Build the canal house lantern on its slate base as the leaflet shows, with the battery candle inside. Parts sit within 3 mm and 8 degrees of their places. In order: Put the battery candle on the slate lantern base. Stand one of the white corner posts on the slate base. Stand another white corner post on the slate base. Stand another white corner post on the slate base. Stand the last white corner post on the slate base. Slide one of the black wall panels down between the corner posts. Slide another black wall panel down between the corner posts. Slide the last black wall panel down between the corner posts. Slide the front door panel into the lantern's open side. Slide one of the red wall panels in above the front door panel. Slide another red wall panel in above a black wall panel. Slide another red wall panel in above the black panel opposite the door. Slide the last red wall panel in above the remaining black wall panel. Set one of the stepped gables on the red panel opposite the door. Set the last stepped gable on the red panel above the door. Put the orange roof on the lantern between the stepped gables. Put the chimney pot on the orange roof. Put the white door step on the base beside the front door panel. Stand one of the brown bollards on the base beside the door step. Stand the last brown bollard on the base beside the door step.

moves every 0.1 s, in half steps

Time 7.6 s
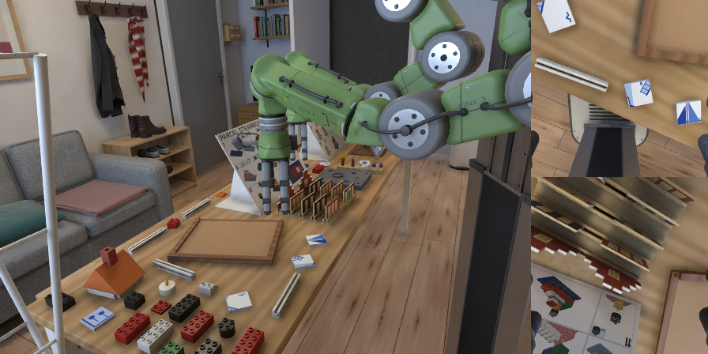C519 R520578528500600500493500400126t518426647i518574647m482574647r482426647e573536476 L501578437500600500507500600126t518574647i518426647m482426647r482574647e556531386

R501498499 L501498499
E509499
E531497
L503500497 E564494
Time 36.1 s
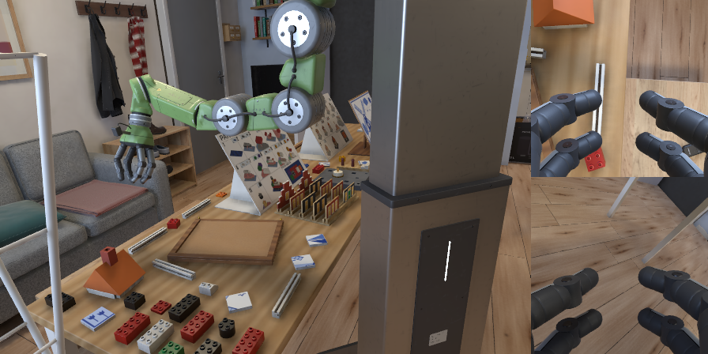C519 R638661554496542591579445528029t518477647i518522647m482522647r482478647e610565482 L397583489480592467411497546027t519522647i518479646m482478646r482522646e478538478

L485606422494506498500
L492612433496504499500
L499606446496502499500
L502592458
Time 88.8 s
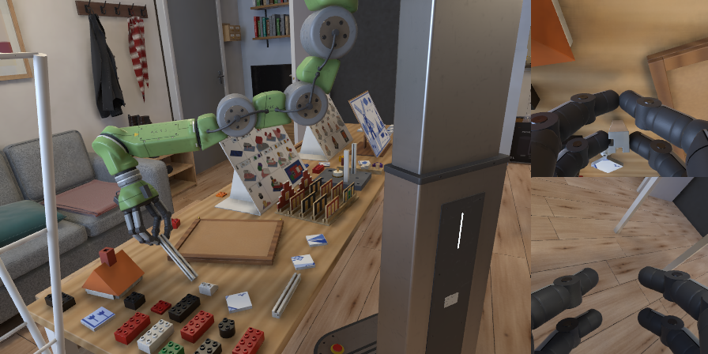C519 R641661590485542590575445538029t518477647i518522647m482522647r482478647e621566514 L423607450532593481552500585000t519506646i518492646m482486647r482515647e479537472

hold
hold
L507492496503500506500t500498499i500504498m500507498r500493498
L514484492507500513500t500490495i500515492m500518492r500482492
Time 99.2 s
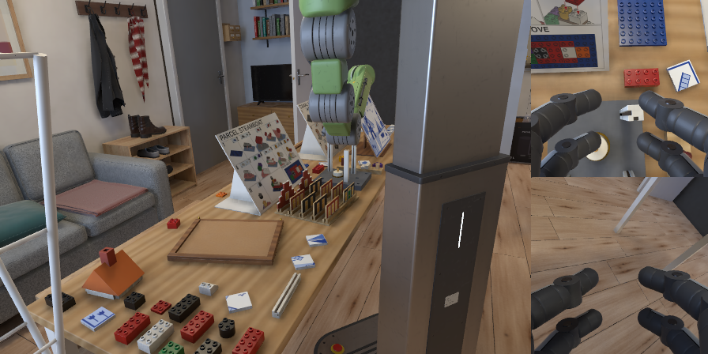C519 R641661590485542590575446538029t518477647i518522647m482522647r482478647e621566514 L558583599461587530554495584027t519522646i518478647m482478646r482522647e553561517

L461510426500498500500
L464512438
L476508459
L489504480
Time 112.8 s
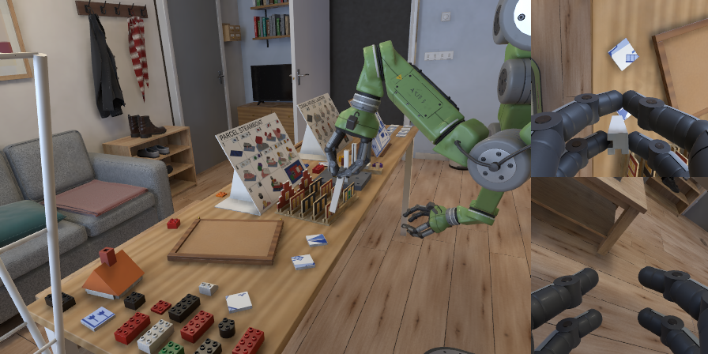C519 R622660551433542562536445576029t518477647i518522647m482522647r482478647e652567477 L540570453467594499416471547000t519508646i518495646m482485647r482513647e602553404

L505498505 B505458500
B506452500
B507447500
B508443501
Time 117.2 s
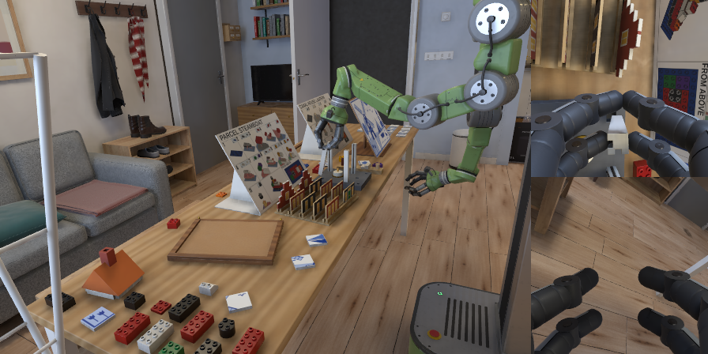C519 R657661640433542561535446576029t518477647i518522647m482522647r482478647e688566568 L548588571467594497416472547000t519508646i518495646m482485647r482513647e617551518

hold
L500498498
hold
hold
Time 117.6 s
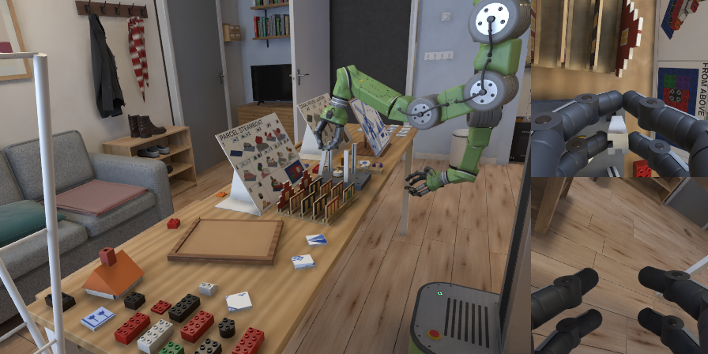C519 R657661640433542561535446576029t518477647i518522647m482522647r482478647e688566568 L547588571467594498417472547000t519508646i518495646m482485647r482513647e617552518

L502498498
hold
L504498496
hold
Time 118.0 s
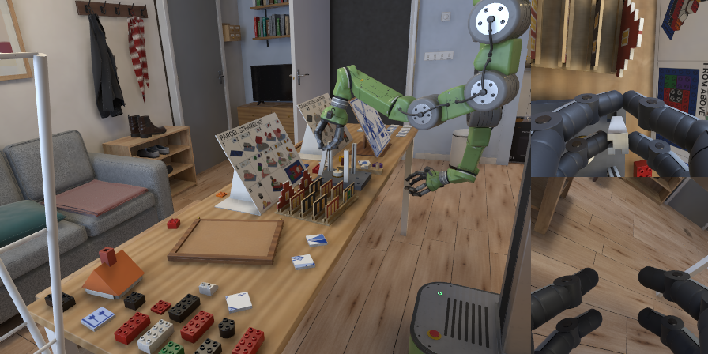C519 R657661640433542561535446576029t518477647i518522647m482522647r482478647e688566568 L548588571467594498417472547000t519508646i518495646m482485647r482513647e617552517

L502498498
hold
hold
L500506498502500500500
L498512498504500498500
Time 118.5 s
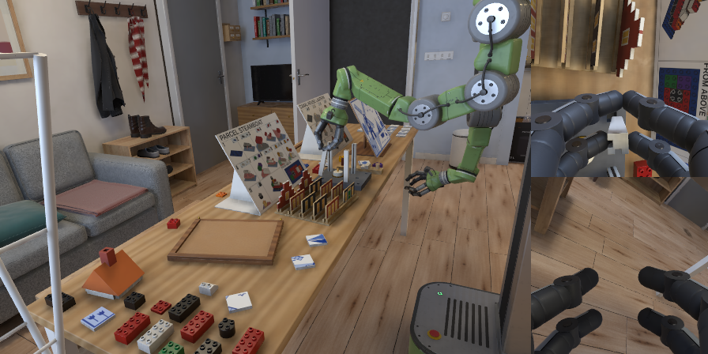C519 R657661640433542561535446576029t518477647i518522647m482522647r482478647e688566568 L547589571467594499416472547000t519508646i518495646m482485647r482513647e617552517

L498514498
L500512498
L503508494
L505506491
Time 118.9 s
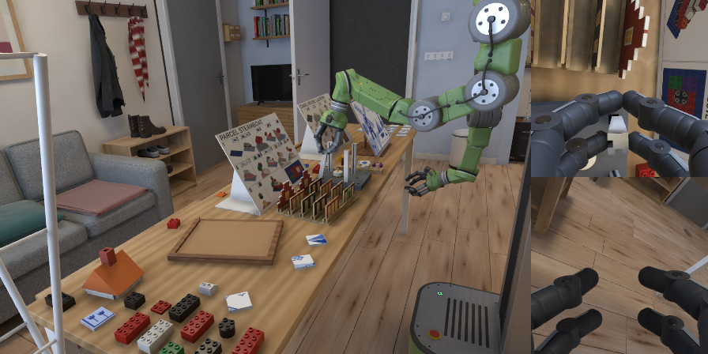C519 R657661640433542561535446576029t518477647i518522647m482522647r482478647e688566568 L547591570468595499416472547000t519508646i518495646m482485647r482513647e617553516

L505504491
L503502492
L502496496496500498500i500503499
L500496502492500497500
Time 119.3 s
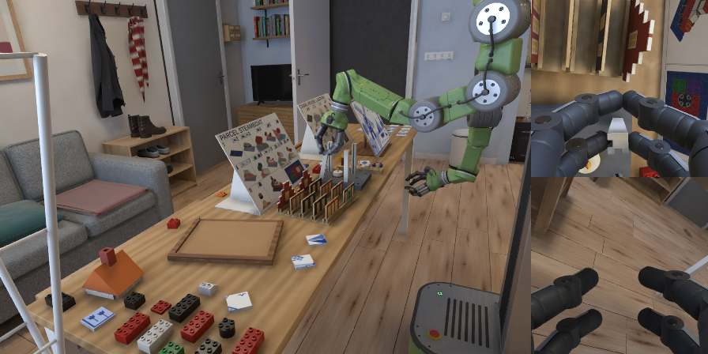C519 R657661640433542561535446576029t518477647i518522647m482522647r482478647e688566568 L548592569469595497416474547000t519508646i518495646m482485647r482513647e618553516

L497494512485500496500
L495494523479500494500
L491492529473500493500
L492494531471500491500
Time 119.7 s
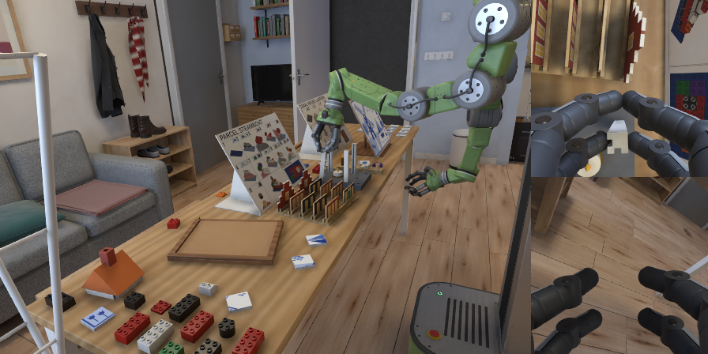C519 R657661640433542561535446576029t518477647i518522647m482522647r482478647e688566568 L546591574473595481415486551000t519508646i518495646m482485647r482513647e612547525

L494494533473500491500
L494496531475500493500
L493500527477502493500
L494504521479502494500
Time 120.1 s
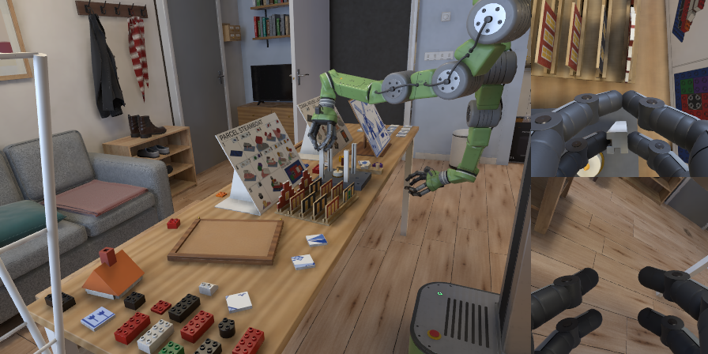C519 R657661640433542561535446576029t518477647i518522647m482522647r482478647e688566568 L544591580479591463415502552000t519508646i518495646m482485647r482513647e604535540

L497506512488500497500
L500506504i500504498
L500508500500500500500t500497499
L500506498
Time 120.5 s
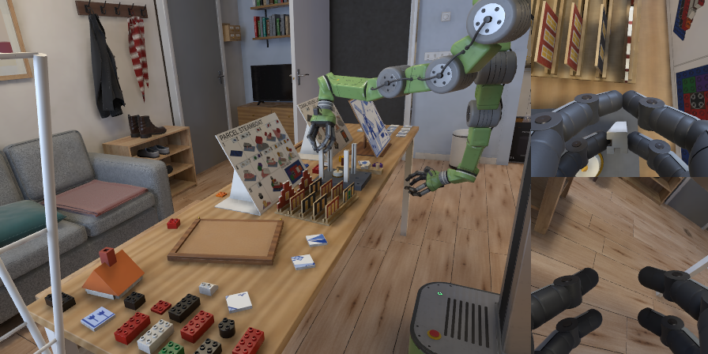C519 R657661640433542561535446576029t518477647i518522647m482522647r482478647e688566568 L544593582480589459415505552000t519508646i518495646m482485647r482513647e602531545

hold
hold
L502500498t500498499
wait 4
L502502496
hold
hold
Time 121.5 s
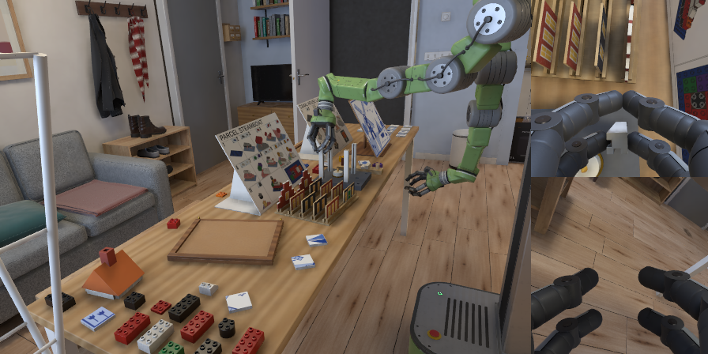C519 R657661640433542561536446576029t518477647i518522647m482522647r482478647e688566568 L544593581480589460415504552000t519508646i518495646m482485647r482513647e602532544

L500500498
hold
Lt500499499i500502499m500504498r500496498
Lt500506500i500494500m500500499r500501499
Lt500512501i500485501m500495500r500507500
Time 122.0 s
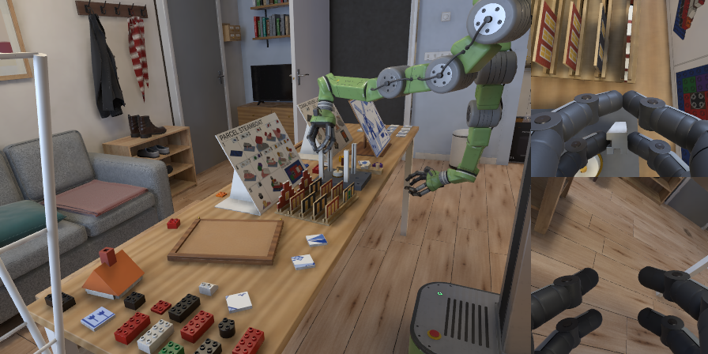C519 R657661640433542561535446576029t518477647i518522647m482522647r482478647e688566568 L544593581480589460415504552000t519509646i518494646m482485647r482514646e602531544

Lt500513501i500484501m500493500r500508500
Lm500493500r500508500
Lm500496500r500504500
hold
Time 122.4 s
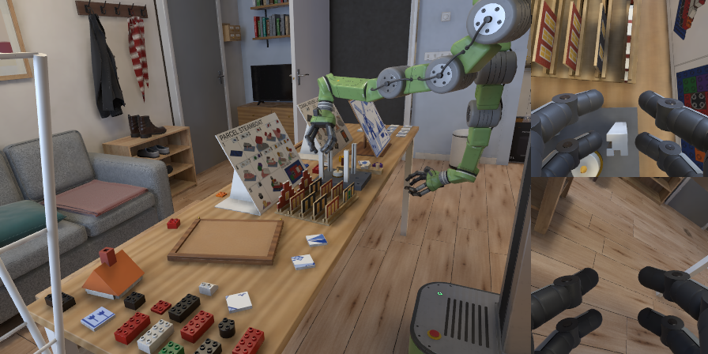C519 R657661640433542561535446576029t518477647i518522647m482522647r482478647e688566568 L544593581480589459415504552026t519522647i518479647m482478647r482522646e602531544

hold
Li500499500
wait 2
L504486504
L507472509
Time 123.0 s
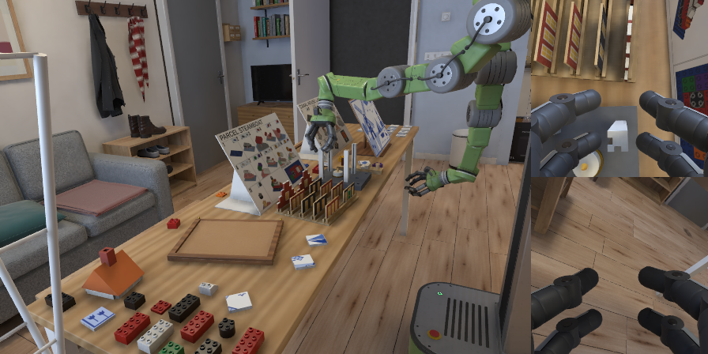C519 R657661640433542561535446576029t518477647i518522647m482522647r482478647e688566568 L544592582480589460415504552028t519522647i518478647m482478647r482522646e602531545

L512456515
L512448515502500498500t500497500i500503500m500503500r500498500
L508448501504500498500t500495500i500505500m500505500r500495500
L503456475508500497500t500495500i500505500
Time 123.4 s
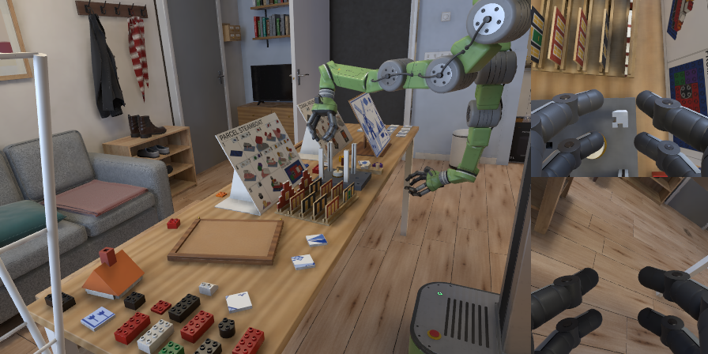C519 R657661640433542561536446576029t518477647i518522647m482522647r482478647e688566568 L546581584481590462415504552022t519519647i518481647m482481647r482519646e603526546

L497466436511502493500t500495500i500505500m500505500r500495500
L491474402513502490500t500497499i500504499m500504499r500496499
L484486377515502490500t500490496i500514495m500514495r500486495
L480498365517500490500t500498499i500503499m500503499r500498499
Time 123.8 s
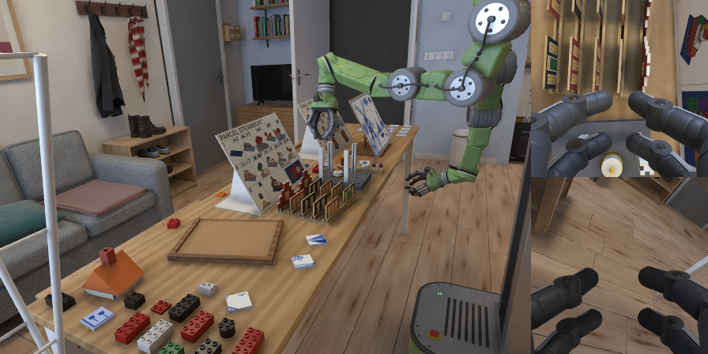C519 R657661640433542561535446576029t518477647i518522647m482522647r482478647e688566568 L544577563485595472416503554005t519511645i518490645m482490644r482510644e605532529

L480510361519500490500t500494498i500510497m500509497r500491497
L478518364519502488500t500504503i500494503m500495503r500505503
L478530366517502488500t500503502i500495502
L479540370517502490500t500504502
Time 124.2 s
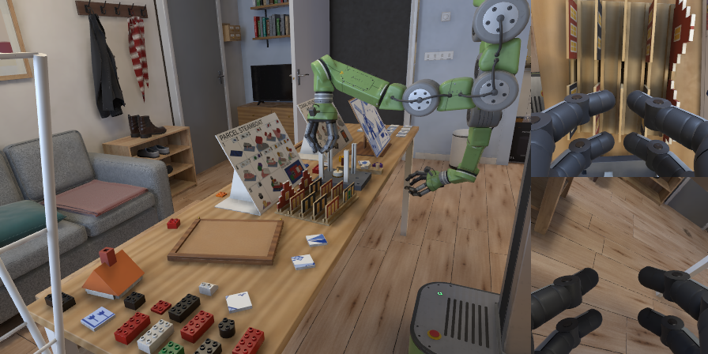C519 R657661640433542561535446576029t518477647i518522647m482522647r482478647e688566568 L539582535493599487417502556010t519513646i518487646m482488646r482512646e608540509

Re500500498 L480554378517502490500m500497501r500503501e509530437
L481564391515502492500
L487570421511502495500
L494570450509500495500
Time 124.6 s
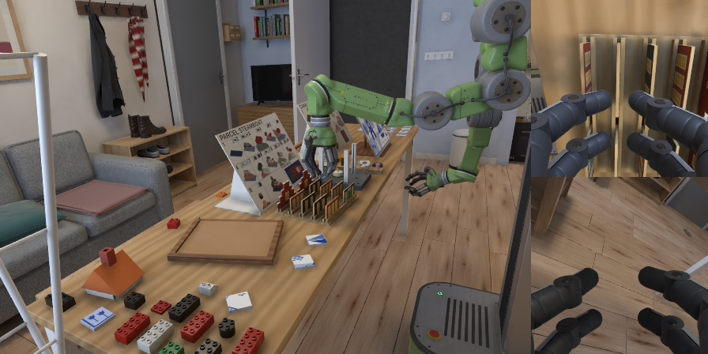C519 R657661640433542561535445576029t518477647i518522647m482522647r482478647e688566568 L536596515499600498418500557012t519514647i518486646m482486647r482514647e609547498

L497556476506500497500
L501538492
L502518500
hold
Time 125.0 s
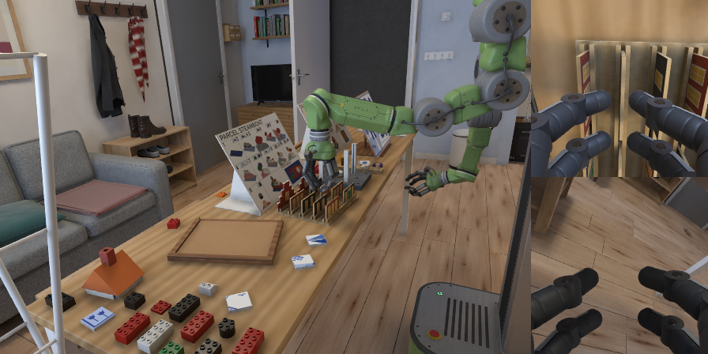C519 R657661640433542561535446576029t518477647i518522647m482522647r482478647e688566568 L535604513500600500418500557012t519514647i518486646m482486647r482514647e610551496

L502498500
hold
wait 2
L502498502
hold
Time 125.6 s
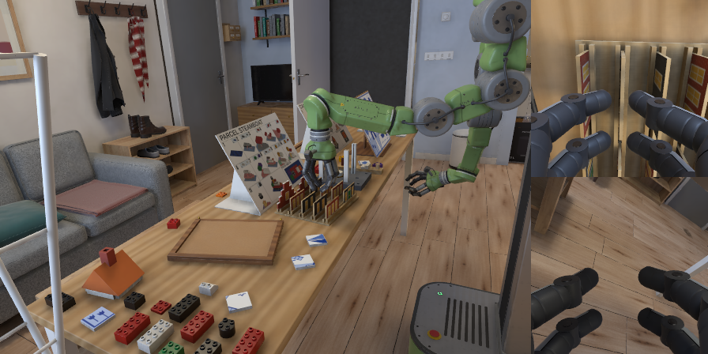C519 R657661640433542561535446576029t518477647i518522647m482522647r482478647e688566568 L535604513500600500418500557012t519514647i518486646m482486647r482514647e610551496

L502498502
hold
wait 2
L500510500
L500522500
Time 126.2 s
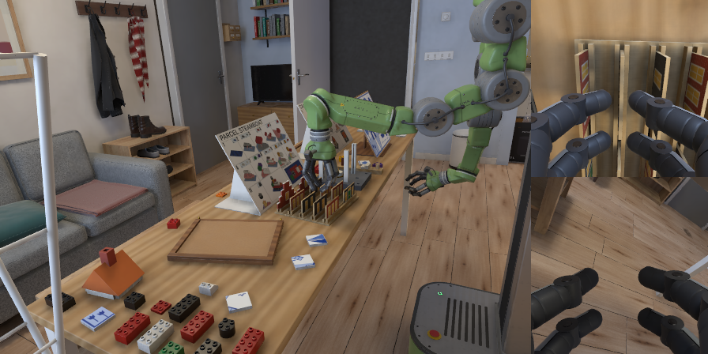C519 R657661640433542561535446576029t518477647i518522647m482522647r482478647e688566568 L535604513500600500418500557012t519514647i518486646m482486647r482514647e610551496

L500530500
L498532500
L498530500
L500528500t500497500i500502500m500503500r500497500
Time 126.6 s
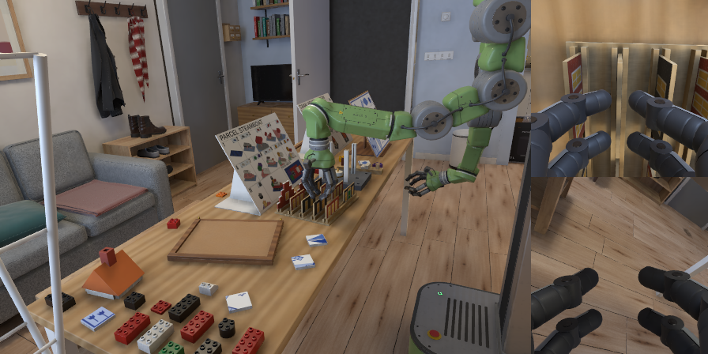C519 R657661640433542561535446576029t518477647i518522647m482522647r482478647e688566568 L535611514500600500418500557012t519514647i518486646m482486647r482514647e609554496

L502522500t500495500i500505500m500505500r500495500
L504516500t500495500m500505500r500495500e502516500
Lt500495500i500505500m500506500r500495500
L502502500t500495500i500505500m500506500r500495500
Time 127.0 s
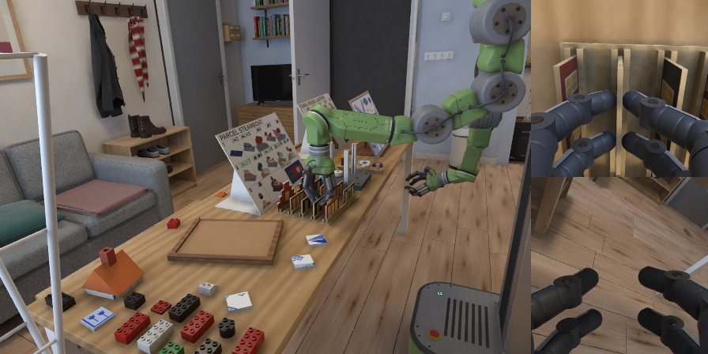C519 R657661640433542561535445576029t518477647i518522647m482522647r482478647e687567567 L535615514500600500418500557003t519509647i518490647m482490647r482510647e610556496

Lt500497500i500502500r500494500
Lt500494497i500509496m500509496r500491496
Lt500488493i500518490m500518489r500482490
Lt500483490i500525486m500525484r500476485
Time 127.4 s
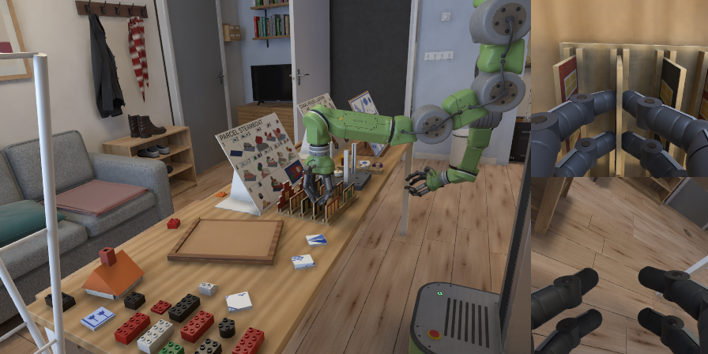C519 R657661640433542561535445576029t518477647i518522647m482522647r482478647e687567567 L535615514500600500418500557000t519507647i518492646m482492647r482507647e610556496

Lt500484491i500523487m500524486
Lr500478487
L502496500t500485492
L502484500
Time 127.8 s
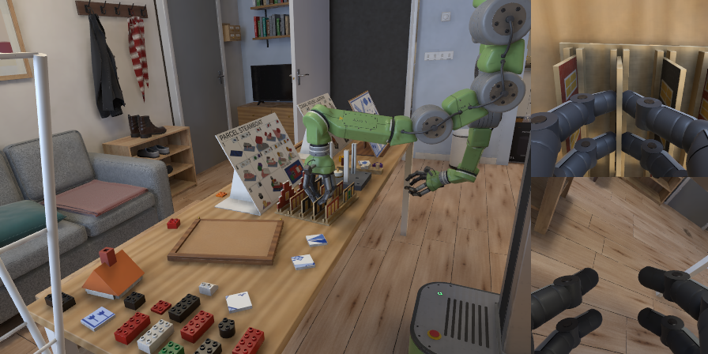C519 R657661640433542561535446576029t518477647i518522647m482522647r482478647e687567567 L535615514500600500418500557000t519506646i518492646m482493646r482507646e610556496

L502468500
L502452500
L502440500
L502434502500496500500
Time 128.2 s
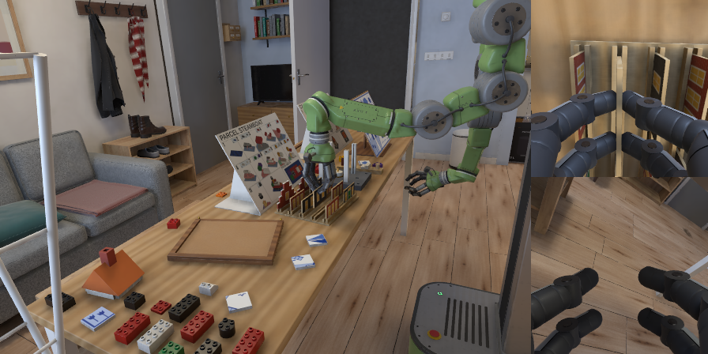C519 R657661640433542561535446576029t518477647i518522647m482522647r482478647e687567567 L535604514499600500418500557000t519506646i518492646m482493646r482507646e609553496

L503430506500490500500
L507422523500478498500
L512414547500466498500
L519414576500452500500
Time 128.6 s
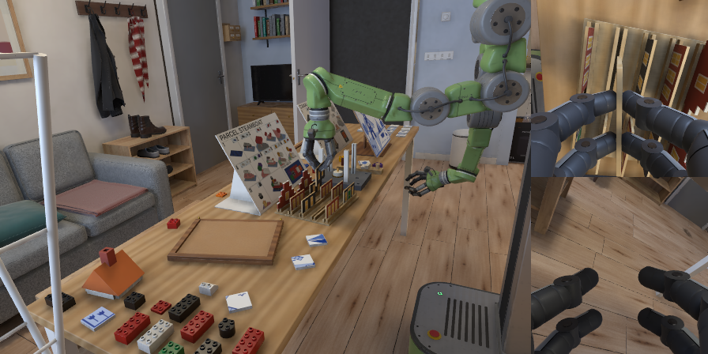C519 R657661640433542561535445576029t518477647i518522647m482522647r482478647e687567567 L536587521500600500408500539000t519506646i518492646m482493646r482507646e608544498

L526422600500442500500
L533434613502438498500
L538446620502436498500
L544458622500436500500e500460550
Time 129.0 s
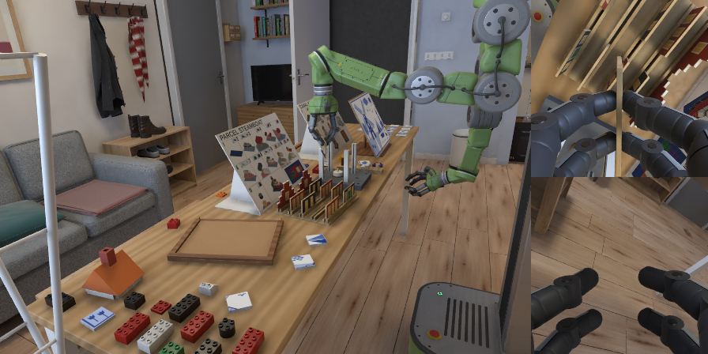C519 R657661640433542561535446576029t518477647i518522647m482522647r482478647e687567567 L543574546500600499400500494000t519506646i518492646m482493646r482507646e608531507

L547464623500434500500e500468554
L553470623502434500500e501474556
Re500500500 L559478622502434500500e504472556
L562486620502436500500
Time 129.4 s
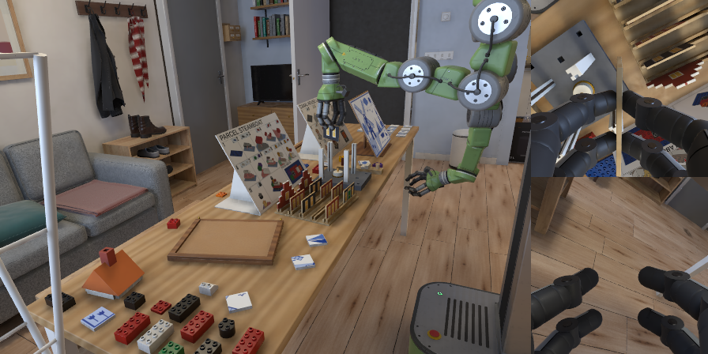C519 R657661640433542561535446576029t518477647i518522647m482522647r482478647e687567568 L555568572500600499414499448000t519506646i518492646m482493646r482507646e609524519

L566492617502438500500e509482559
L567504609502442500500e511494559
L564516597502446500500e512504555
Re502500504 L549528571502456500500e511514541
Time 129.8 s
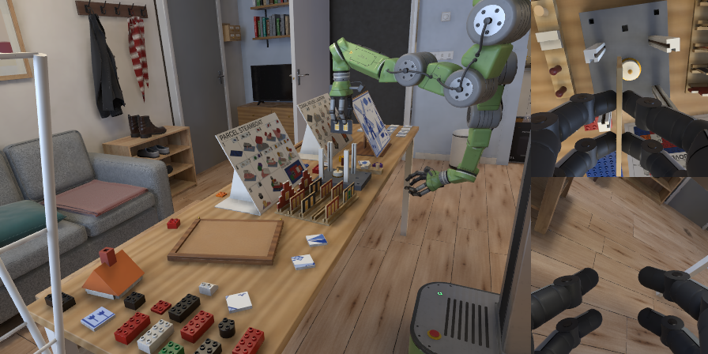C519 R657661640433542561535446576029t518477647i518522647m482522647r482478647e687567567 L569570595500600499442499418000t519506646i518492646m482493646r482507646e611522532

L531538543502468500500e507518523
L514536518502482500500
L504530504502492500500
L500516496
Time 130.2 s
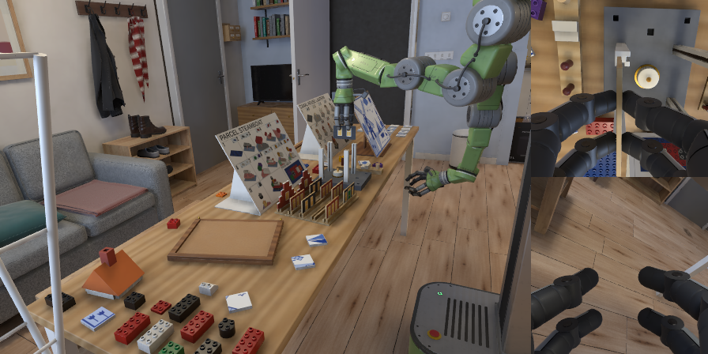C519 R657661640433542561535446576029t518477647i518522647m482522647r482478647e687567567 L571578599501600499452499412000t519506646i518492646m482493646r482507646e612525536

L500506496
hold
L502498498
hold
L496500498500502500500
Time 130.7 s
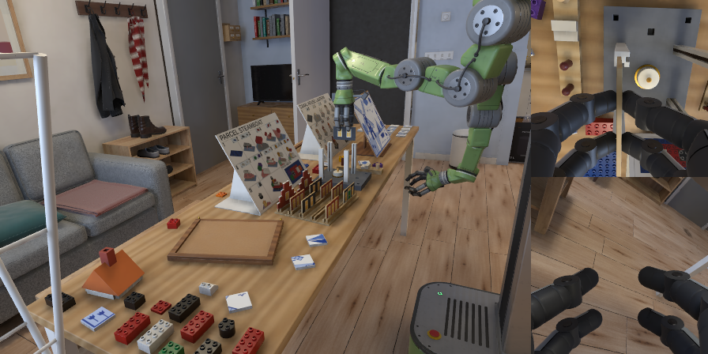C519 R657661640433542561536446576029t518477647i518522647m482522647r482478647e687567567 L571578599500600499452500412000t519506646i518492646m482493646r482507646e612526535

L492502501500504500500
L492504501
L492506501500504500500
L494504501
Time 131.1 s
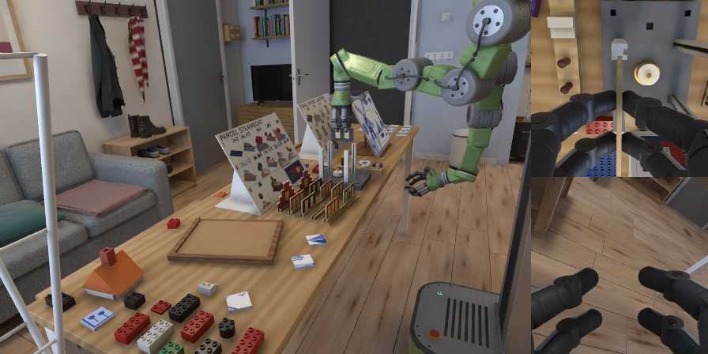C519 R657661640433542561535446576029t518477647i518522647m482522647r482478647e687567567 L569579600501600499450500414000t519506646i518492646m482493646r482507646e611526536

L498504498
L502506496
L502508496
L502508498
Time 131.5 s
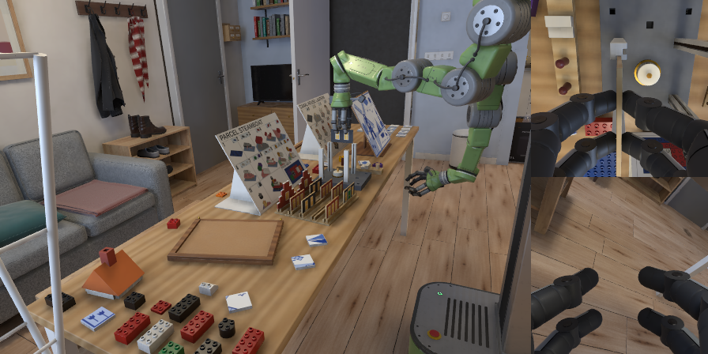C519 R657661640433542561536446576029t518477647i518522647m482522647r482478647e687567567 L569581600501600499450500414000t519506646i518492646m482493646r482507646e611527536

L502510498
L502508498
hold
hold
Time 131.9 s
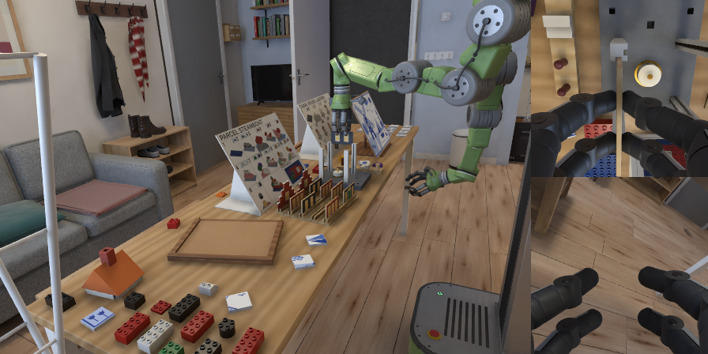C519 R657661640433542561535446576029t518477647i518522647m482522647r482478647e687567567 L569582600501600499450500414000t519506646i518492646m482493646r482507646e611527536

hold
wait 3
L500498496
hold
hold
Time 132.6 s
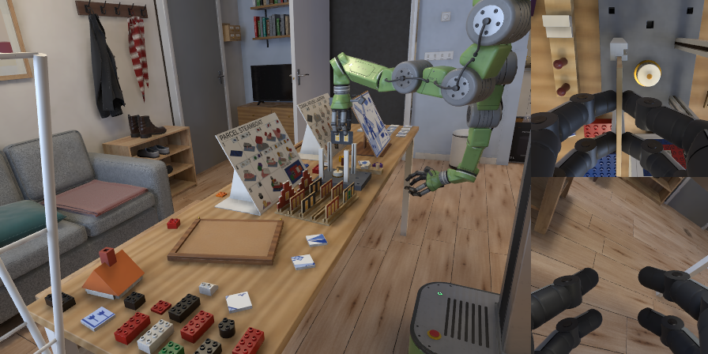C519 R657661640433542561535446576029t518477647i518522647m482522647r482478647e687567567 L569582600501600499450500414000t519506646i518492646m482493646r482507646e611527536

L502514498
L502532498
L502550498
L502564498
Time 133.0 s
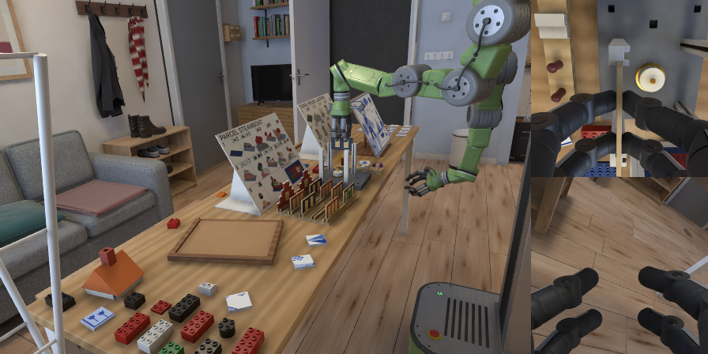C519 R657661640433542561535446576029t518477647i518522647m482522647r482478647e687567567 L569590600501600499450500414000t519506646i518492646m482493646r482507646e611530536

L502572498
L502570500502498502500
L502566498
L502560498
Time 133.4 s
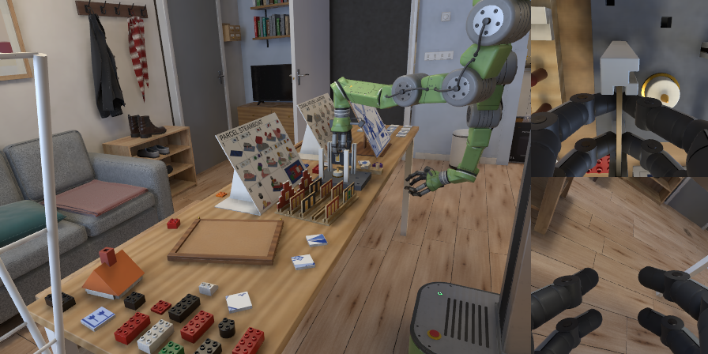C519 R657661640433542561535446576029t518477647i518522647m482522647r482478647e687567567 L569606600500600499450499413000t519506646i518492646m482493646r482507646e611537536

L502542498
L502526498
L502512498
L502506500
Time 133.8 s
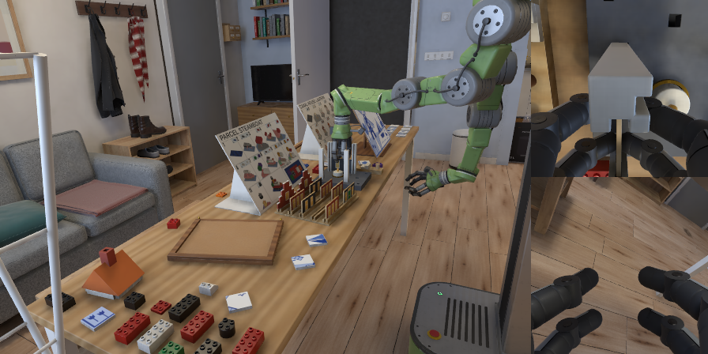C519 R657661640433542561535446576029t518477647i518522647m482522647r482478647e687567567 L569611600500600500450500413000t519506646i518492646m482493646r482507646e611540536

hold
L500500498
hold
hold
Lt500489494i500518491m500517491r500483491
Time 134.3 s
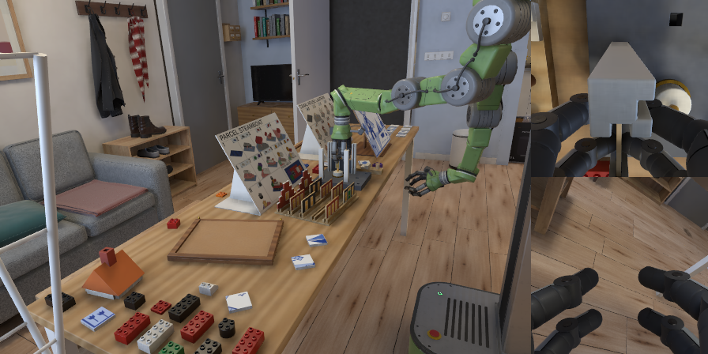C519 R657661640433542561535446576029t518477647i518522647m482522647r482478647e687567567 L569611600500600500450500413000t519506646i518492646m482493646r482507646e611540536

L502498498t500496498i500506497m500506497r500494497
Lt500501500i500499500m500499500r500501500
Lt500501500m500499500r500501500
Lt500502500i500498500m500499500r500501500
Lt500502500i500498500m500498500r500502500
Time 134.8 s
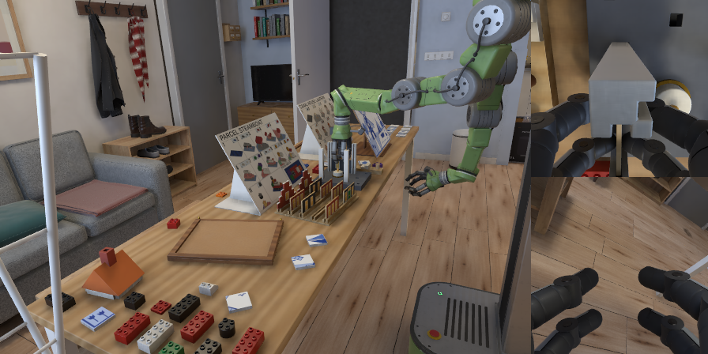C519 R657661640433542561535446576029t518477647i518522647m482522647r482478647e687567567 L569611600500600500450500413002t519509646i518490646m482491647r482509646e611540536

Lt500505500i500495500m500495500r500505500
hold
Li500497500
hold
